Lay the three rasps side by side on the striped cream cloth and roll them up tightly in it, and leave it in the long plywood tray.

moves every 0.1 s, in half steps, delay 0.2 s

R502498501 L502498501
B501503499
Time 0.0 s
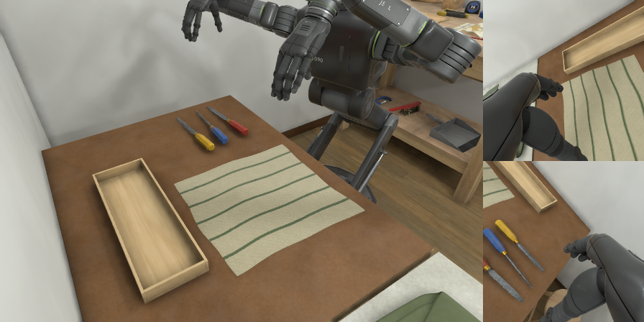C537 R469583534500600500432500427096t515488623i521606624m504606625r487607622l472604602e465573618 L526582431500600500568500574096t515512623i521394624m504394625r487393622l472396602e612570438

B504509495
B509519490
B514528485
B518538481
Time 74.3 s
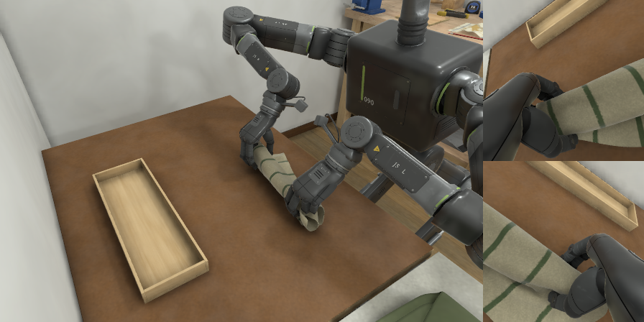C537 R508645445507599489413501450027t516521624i524564625m506561625r490543556l478542551e495576534 L531644398493599512586500550029t513482624i524434625m506441625r490457556l478458551e604610342

R502436501e514464513 L501438503
R504438501 L501440503
R504442501t501520495i499487496 L502442501
R502452501m499487494 L502452501
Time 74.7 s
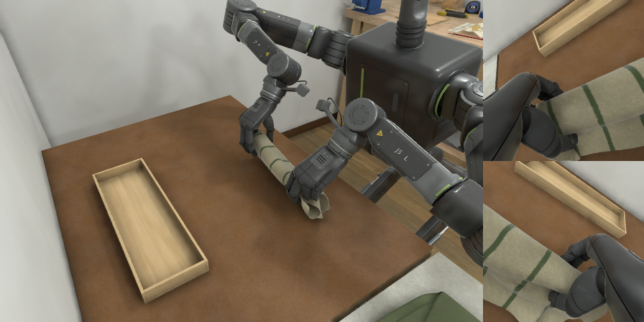C537 R508632445507599488413500450025t516522624i523564626m507560626r490543556l478542551e498569536 L531632398493599512586500550029t513482624i524433625m507441625r490457556l478458551e601604342

R501458498 L500458500
R500468500 L500470500
R502478501 L501478503
L501488503
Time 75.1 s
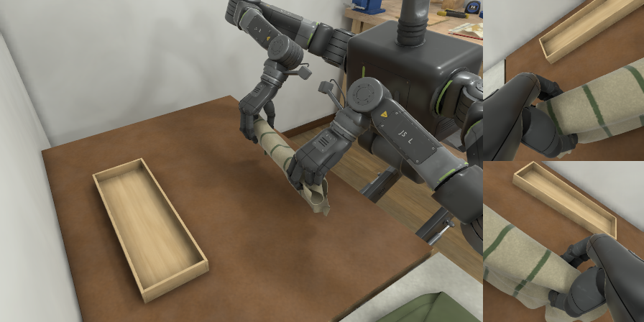C537 R508623445507599488413500450025t516522624i524564626m507560626r490543556l478542551e499565537 L531623398493599513586499550030t513482624i524433625m507441625r490457556l478458551e599600342

hold
hold
R503496499
hold
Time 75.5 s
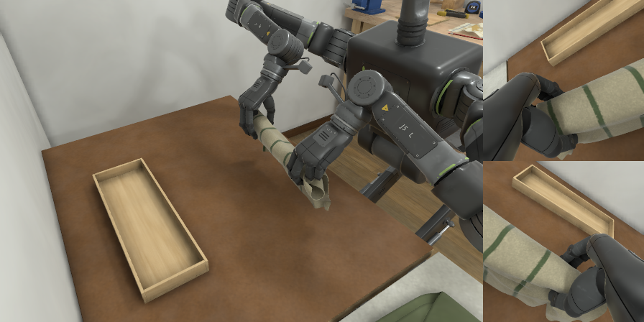C537 R507622445507599488413500450025t516522624i524564626m507560626r490543556l478542551e499565538 L531621398493599513586499550030t513482624i524433625m507441625r490457556l478458551e598599342

hold
hold
hold
hold
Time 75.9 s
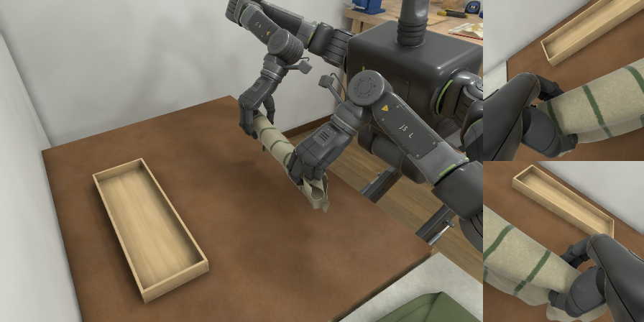C537 R507621445507599488413500450025t516522624i524564626m507560626r490543556l478542551e499565538 L531621398493599513586499550030t513482624i524433625m507441625r490457556l478458551e599599342

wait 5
B501499500
B502498500
R502498501 B504496500
B506495500
B507493500
B507493500
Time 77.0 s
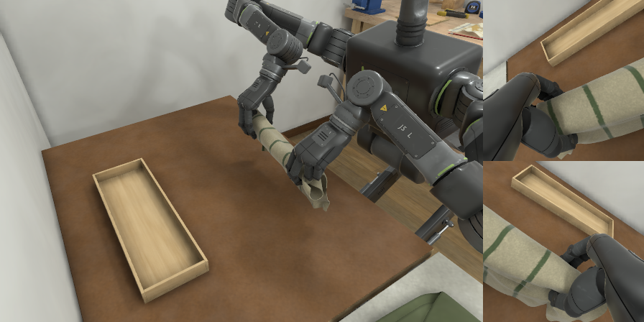C537 R506621445507599488413500450025t516522624i524564626m507560626r490543556l478542551e497565538 L530621398493599513586499550030t513482624i524433625m507441625r490457556l478458551e597599343

B507493500
B506494500
B504495500
B503497500
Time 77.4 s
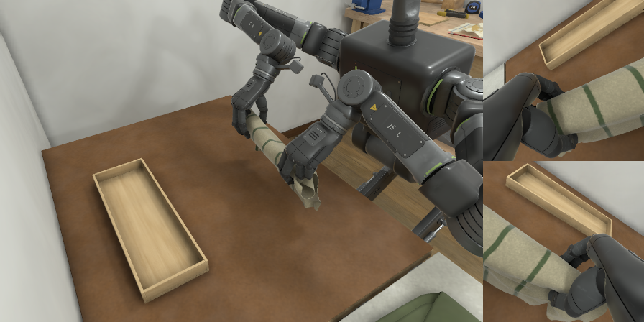C537 R502622446507599488413500450025t516522624i524564626m507560626r490543556l478542551e493565539 L526622400493599513586499550030t513482624i524433625m507441625r490457556l478458551e593599344

hold
hold
hold
hold
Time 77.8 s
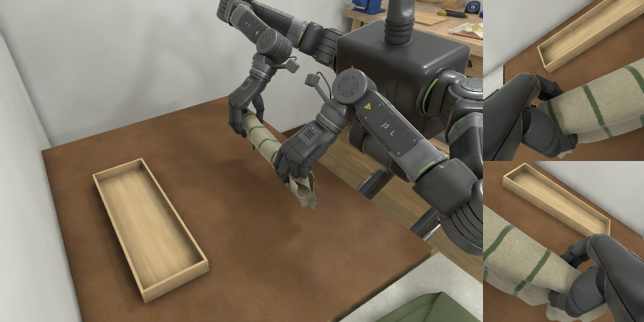C537 R500622447507599488413500450025t516522624i524564626m507560626r490543556l478542551e492565539 L524622400493599513586499550030t513482624i524433625m507441625r490457556l478458551e592599344

hold
R479494493499500502500 L479496493
R455492483496498505500 L457492483497498503500
R431492472496498507500 L432490475496498507500
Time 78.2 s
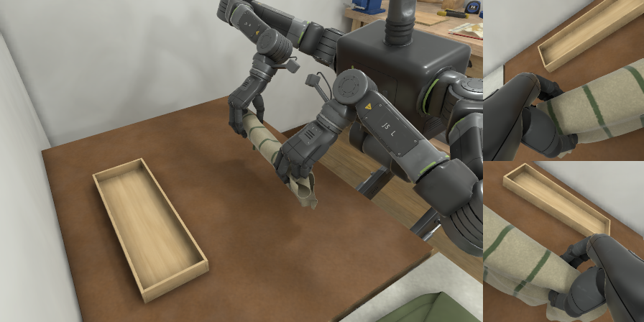C537 R500621446507599488413500450025t516522624i524564626m507560626r490543556l478542551e492565539 L524621400493599513586499550030t513482624i524433625m507441625r490457556l478458551e591599344

R416490467496498507500e494510492 L419490470494498511500
R411488463496496507500e494508487 L414490467494498511500
R411486463495496509500e493508483 L414488467492498510500
R413488464494496511500e491510482 L415488469492498512500
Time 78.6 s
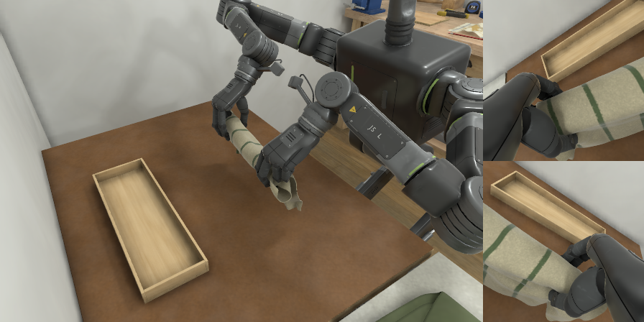C537 R485620440502599485414494449024t516522624i524564626m507560626r490543556l478542551e491568538 L509620394489599510586504552030t513482624i524433625m507441625r490457556l478458551e586599347

R410488465494498511500e491510478 L414490469494498513500
R411488463495498509500e490506473 L414490469494498513500
R413494464495496509500e490512467 L414494467494498511500e477502513
R412496462493496508500e489514463 L414494467494498511500
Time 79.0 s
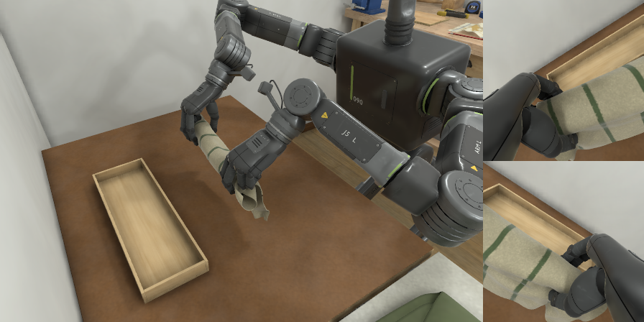C537 R465618433496598482416487448024t516522624i524563626m507560626r490543556l478542551e489569533 L491619387483598506584512552030t513482624i524433625m507441625r490457556l478458551e579599351

R412498462492498510500e490514461 L414498467492496510500
R411500463494498511500 L412500468492496512500
R411500463495496509500 L414500469494498513500
R413500464495496509500t501517496m499489495 L414502467494498513500
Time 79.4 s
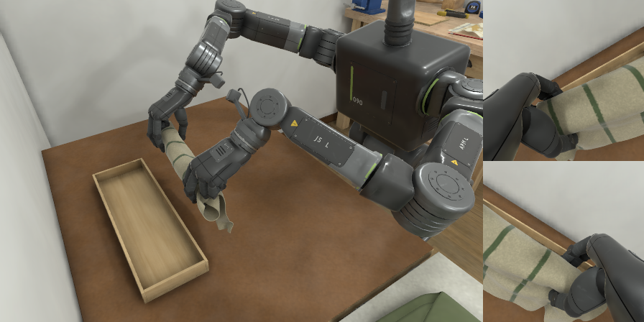C537 R446619425490597478418480447024t516523624i524563626m507559626r490543556l478542551e487572526 L472619380477597502582519554030t513482624i524433625m507441625r490457556l478458551e571598356

R412500462494498511500t501518496 L414502467494498513500
R412502462494498511500i499491497e496524431 L414502467492498512500
R414502462493498508500m499488495e500526426 L416500467492496512500
R426498469495498509500t501518495i498490497e502526427 L427500473494498511500
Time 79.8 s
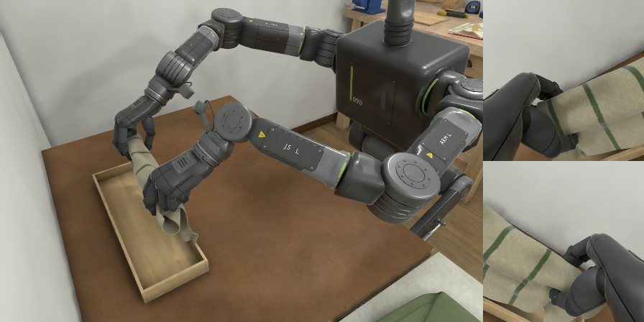C537 R426620418484595475420473446019t516525623i524560625m506558626r490543556l478542551e486577514 L454620373470595498580526554030t513482624i524433625m507441625r490457556l478458551e561598365

R441500474496498507500 L442500478495498509500
R460496480496498505500t501519495i498490497m499487494 L459496484496498507500
R477496488i499490497 L475496492496498507500
R492496493i499490497 L491494497498500506500
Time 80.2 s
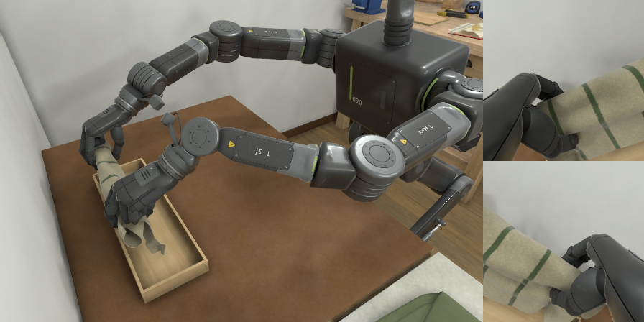C537 R411621411480594471423467446017t516526623i523559625m506558627r490543556l478542551e486583502 L439621367466594495578532554031t513483624i524433625m507441625r490457556l478458551e553595377

hold
Rt501519495m500486493
R506496500
Ri498490496
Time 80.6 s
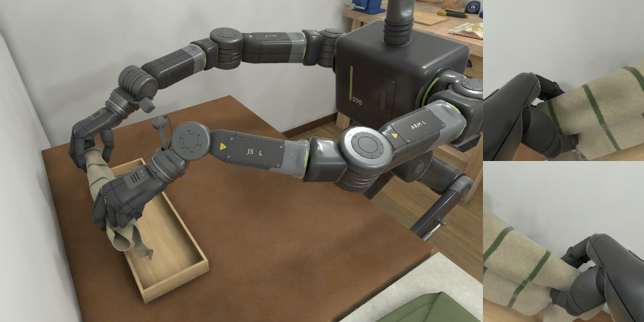C537 R408621410479593470423466446017t516526623i523558625m506558627r490543556l478542551e487584499 L436621366464593494577533554031t513483624i524433625m507441625r490457556l478458551e552595378

Rt501520495m498486493
hold
Ri499490497
hold
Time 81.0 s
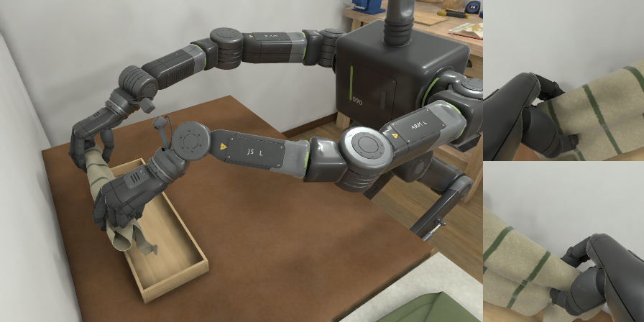C537 R408621410479593470423466446017t515526624i523558625m507558627r490543556l478542551e487584499 L436621366464593494577533554031t513483624i524433625m507441625r490457556l478458551e552595378

L502498501
R506506500i499489496m499485493 L502506501
R506518500 L504518501500500500500
R508532501503500497500 L506532502501500498500
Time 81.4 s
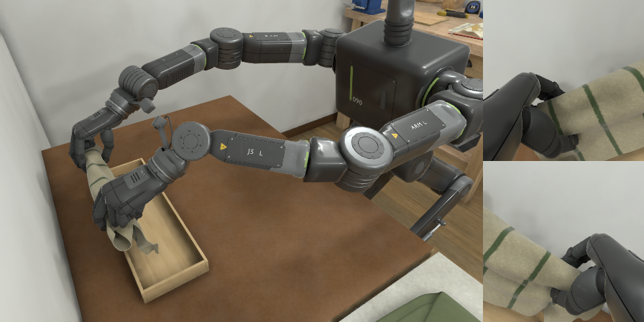C537 R408621410479593470423466446016t515527624i523558626m506558627r490543556l478542551e487584499 L436621366464593494577533554031t513483624i524433625m507441625r490457556l478458551e551596379

R509538503506498494500i498489496 L509540505502500494500
R516540508508498490500m498485492 L514538509505500491500
R524536510510500484500t501520494 L521534512509500486500
R531530515513500481500i498489496 L526532515510500482500
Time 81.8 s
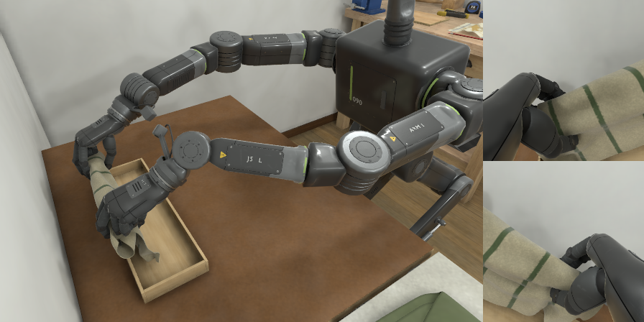C537 R409628411482594472422469445015t515527624i524557625m507558628r490543556l478542551e486588499 L437628366467594496578530555031t513483624i524433625m507441625r490457556l478458551e551599379

R532528517513500479500t502520495 L530528517511500480500
R532528519513500479500 L530528519513500481500
R530528517515498480500 L530528517512500483500e497500503
R529526514513498481500m500484492 L526526515510500484500
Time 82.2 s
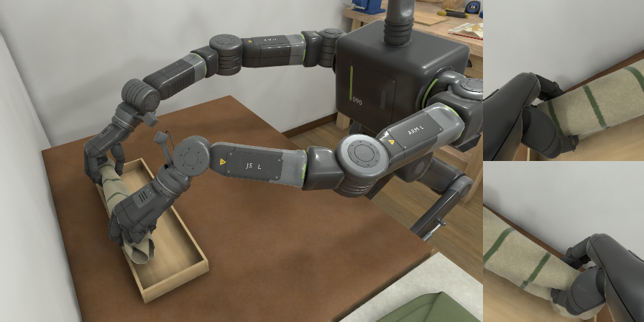C537 R414636414495598479419484444015t515527624i524557625m505558628r490543556l478542551e486589499 L442636370480598503581515557031t513483624i524433625m507441625r490457556l478458551e551600380

R526520511509500486500 L524518510506500487500
R518510508507500492500t502521494 L516510510504500493500
Ri497489496
hold
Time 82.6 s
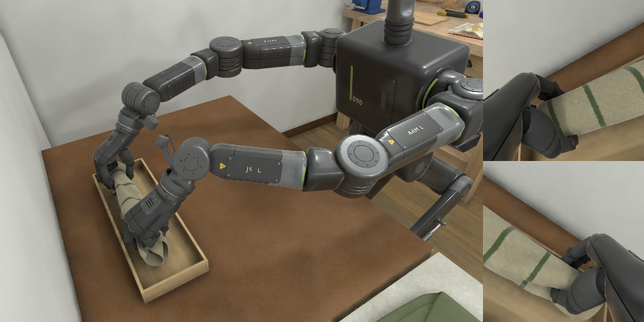C537 R419642417506599486418497443015t516527624i524557625m507558628r490543556l478542551e486590499 L447641372490599510582502558031t513483624i524433625m507441625r490457556l478458551e552601379

hold
Ri498489496
hold
hold
Rm498483491
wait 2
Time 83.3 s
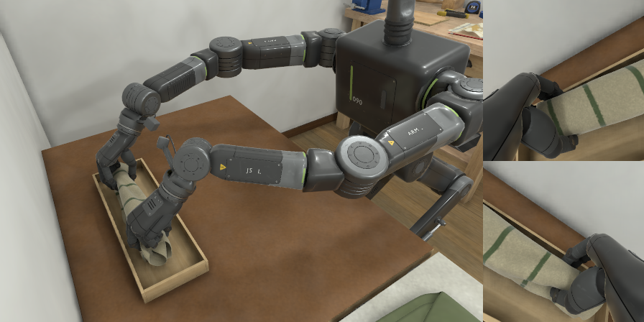C537 R419642417506599488418498443015t516527624i524556625m507558628r490543556l478542551e486590499 L447642373491599511582501558031t513483624i524433625m507441625r490457556l478458551e552601379

hold
R504494501
hold
hold
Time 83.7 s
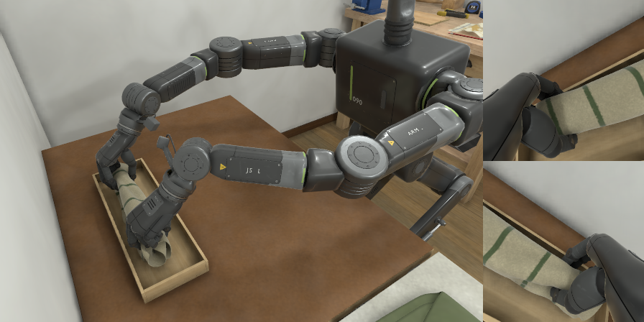C537 R420642417506599488418498443013t516528624i524555625m507557628r490543556l478542551e486590498 L447642373491599511582501558028t512482624i524434625m506443624r490457556l478458551e552601379

hold
hold
hold
hold
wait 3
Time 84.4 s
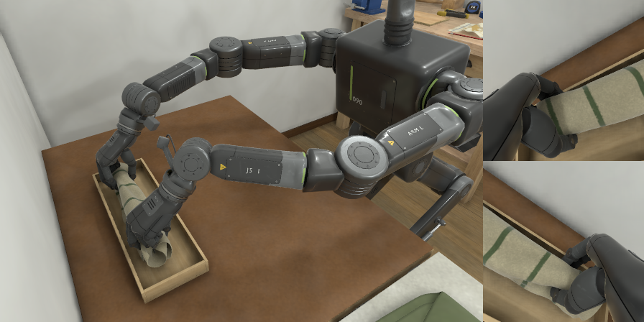C537 R419642417506599487418498443013t516528624i524555625m507557628r490543556l478542551e486590499 L447642373491599511582501558028t513482624i524434625m506443624r490457556l478458551e552601379

hold
hold
hold
hold
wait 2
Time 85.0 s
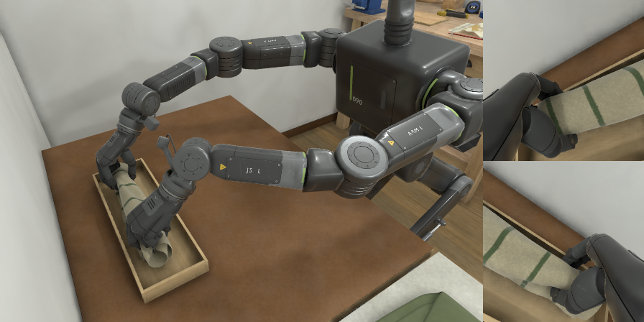C537 R419642417506599488418498443013t516528624i524555625m507557628r490543556l478542551e487590499 L447642373491599511582501558028t513482624i524434625m506443624r490457556l478458551e552601379

hold
hold
hold
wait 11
R508500503 L508500503
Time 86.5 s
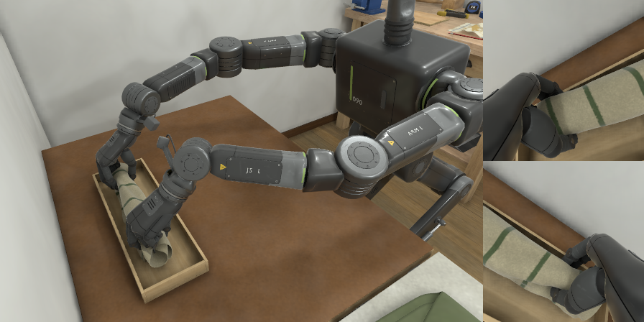C537 R419642417506599487418498443013t516528624i524555625m507557628r490543556l478542551e487590499 L447642373491599511582501558028t513482624i524434625m506443624r490457556l478458551e552601379

R511504504 L509504503
R511506506503498499500e501498498 L511506504
R511504506 L511504504500500500500
R511502506501500498500 L511504504
R511504506501500498500 L509502503
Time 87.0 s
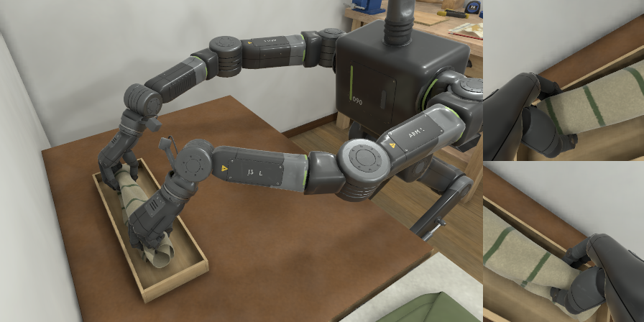C537 R421643418507599488418499442013t516528624i524555625m507557628r490543556l478542551e486589500 L448643374491599511582501557028t513482624i524434625m507443624r490457556l478458551e553603378

R511504506 L509504505500500500500
R511504506 L509504503
R511504504503500499500 L509504503
R509504503 L509504503500500500500
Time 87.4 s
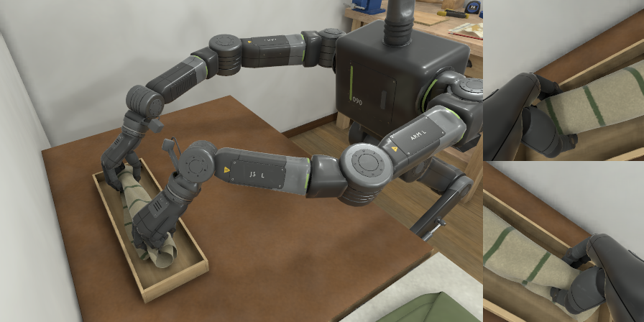C537 R422645419507599488418499443013t516528624i524555625m507557628r490543556l478542551e486589502 L450645374491599511582501558028t513482624i524434625m507443624r490457556l478458551e554604376

R509506503 L509504503
R509508505 L507504504
hold
R502496501 L502496501
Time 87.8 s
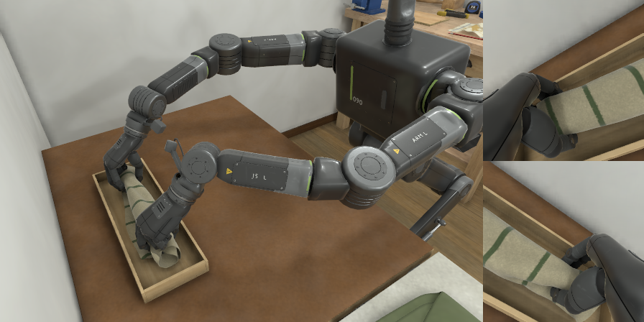C537 R423645419507599488418499443013t516528624i524555625m507557628r490543556l478542551e486589503 L451646375492599511582500558027t513481624i524434625m506444624r490457556l478458551e555605376

R501498498 L500496500
R501498498
hold
R504498501i498490497
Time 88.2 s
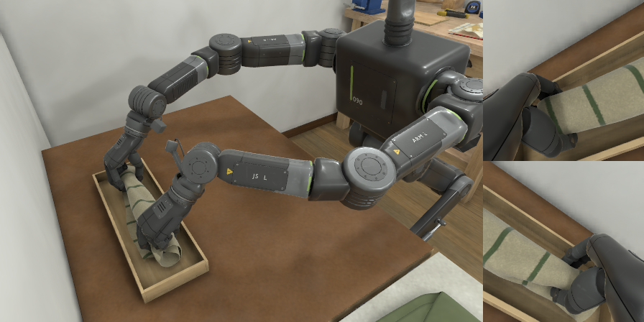C537 R423645419508599488418500443013t515528624i524555625m507556628r490543556l478542551e486589502 L451646375492599511582500558027t513480624i524434625m506444623r490457556l478458551e554605376

hold
hold
hold
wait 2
R502496501
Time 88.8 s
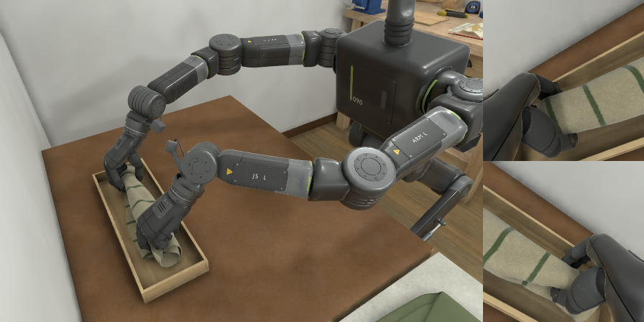C537 R423645419508599488418500443013t515528624i524555625m507557628r490543556l478542551e486590502 L451646375492599511582500558027t513481624i524434625m506444623r490457556l478458551e554605376

hold
hold
hold
hold
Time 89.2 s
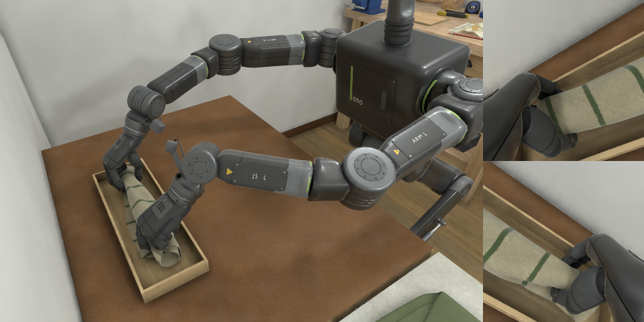C537 R423645419508599489418500443013t515528624i524555625m507557628r490543556l478542551e486590502 L451646375492599511582500558026t513480624i524434625m506444623r490457556l478458551e554605376

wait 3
L503500499
R504500499500500500500t501514497i499496499m499491495r500499501l500500501 L501502498500500500500t503486498i499505499m500499500r500501501l500500501
Rt500495501i501513502m500512499r500497503l501498503 Lt502499500i500493501m500485502r500502503l501502503
Rt499478501i503529501m501528499r500497508l501497505 L502502501t502511501i501482501m501472502r501504507l501502504
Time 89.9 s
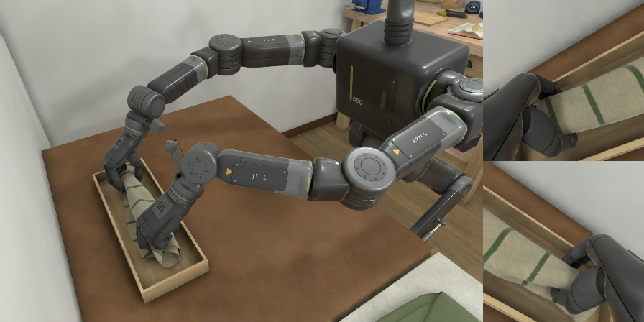C537 R423645419508599488418500443013t516528624i524555625m507557628r490543556l478542551e486590502 L451646375492599511582500557026t513480624i524434625m506444623r490457556l478458551e554605376

Rt499474500i500535500m500531498r500499505l500499504 L500502500t502515501i501481501m500476502r500501506l501502507
Rt500475499i498523499m499521499r500500504l500499503 Lt501516500i499482499m500481500r500501504
Rt500489499i498513498m499512498r500500502 Lt500508500r500500502
Rt500497500i499504499r500500502l500500502 Lt500502499i499497499r500500502l500500502
